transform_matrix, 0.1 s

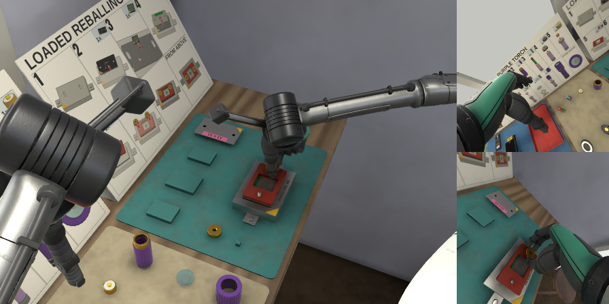R 446 -434 871, 0 0 -100, 26 -97 0, 20, tips 12 28 124, 26 62 125, 6 63 125, -10 43 56, -22 42 51. L 521 26 1103, 0 0 -100, -100 0 0, 96, tips 15 12 123, 21 -106 124, 4 -106 125, -13 -107 122, -28 -104 102. Base. Camera 219 187 1508, 34 -65 -68, -87 -48 3
right matrix: 0.965 0.261 0.002 0.446 0.261 -0.965 0.000 -0.434 0.002 0.000 -1.000 0.871; gripper: 0.020; thumb: 0.012 0.028 0.124; index: 0.026 0.062 0.125; middle: 0.006 0.063 0.125; ring: -0.010 0.043 0.056; little: -0.022 0.042 0.051
left matrix: 0.001 -1.000 -0.001 0.521 -1.000 -0.001 0.000 0.026 0.000 0.001 -1.000 1.103; gripper: 0.096; thumb: 0.015 0.012 0.123; index: 0.021 -0.106 0.124; middle: 0.004 -0.106 0.125; ring: -0.013 -0.107 0.122; little: -0.028 -0.104 0.102
base: 0.000 0.000 0.000

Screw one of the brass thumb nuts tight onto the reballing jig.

right matrix: 0.939 0.343 0.001 0.449 0.343 -0.939 0.000 -0.424 0.001 0.000 -1.000 0.882; gripper: 0.028; thumb: 0.014 0.022 0.124; index: 0.026 0.069 0.125; middle: 0.006 0.071 0.125; ring: -0.010 0.043 0.057; little: -0.021 0.042 0.051
left matrix: 0.001 -1.000 -0.001 0.521 -1.000 -0.001 0.000 0.026 0.000 0.001 -1.000 1.102
